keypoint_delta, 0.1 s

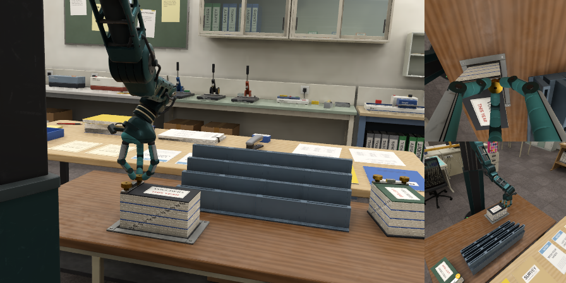R -190 332 1176, 1 100 -2, 82 0 58, 20, tips 0 -17 151, 16 9 152, -17 10 152. Base. Camera 461, 1 19 98, 100 -4 0

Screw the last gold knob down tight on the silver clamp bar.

R502499498507501523491500482t500514493i481488489m516490491 B500500500
